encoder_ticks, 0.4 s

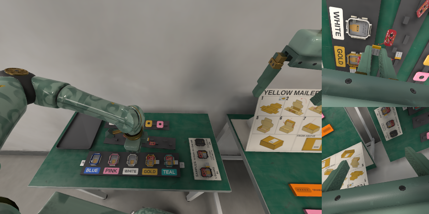R joints 129 48 -95 111 -107 124 -159, 410 -212 399, 0 0 -100, 0 100 0, 110. L joints 89 42 -113 123 92 -83 28, 356 165 66, 1 0 -100, 99 12 1, 16. Torso joints 329. Base. Camera 147 18 584, 66 15 -74, 22 -98 0
3510,2594,969,3308,831,3459,238,110,3065,2523,759,3452,3093,1101,2365,16,329,0,0,2048

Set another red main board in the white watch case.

3510,2594,969,3308,831,3459,238,110,3037,2504,731,3529,3029,1081,2545,13,329,0,0,2048
